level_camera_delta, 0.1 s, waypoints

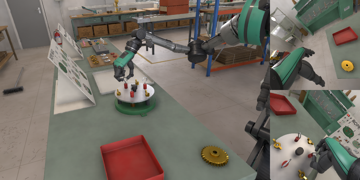R -69 364 808, 0 100 0, -80 0 -60, 8, tips 18 31 106, 18 64 107, 6 43 74, -10 40 66, -22 39 60. L 279 205 339, 0 100 0, 77 0 63, 96, tips 15 12 123, 21 -106 124, 4 -106 125, -13 -107 122, -28 -104 102. Camera 468, -3 46 89, 100 6 0

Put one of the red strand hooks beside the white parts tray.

R500499500500500501499t500501500i500499501m500500500r500500500l500500500 L499500500
